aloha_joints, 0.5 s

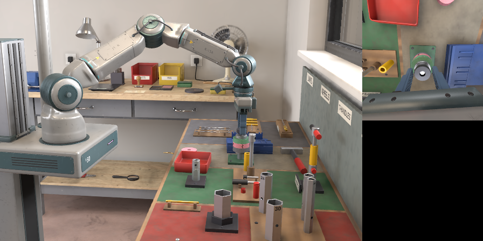R joints -47 57 -52 78 46 67 158, 639 193 118, 0 0 -100, -21 98 0, 43. Torso joints 564. Base. Camera 755 -1314 522, -21 95 -24, 98 22 0
[-0.818, 0.988, -0.904, 1.359, 0.796, 1.176, 2.760, 0.39, 0.564, 0.000, 0.000, 0.000]

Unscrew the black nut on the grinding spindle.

[-0.818, 0.990, -0.903, 1.357, 0.793, 1.177, 2.762, 0.04, 0.564, 0.000, 0.000, 0.000]
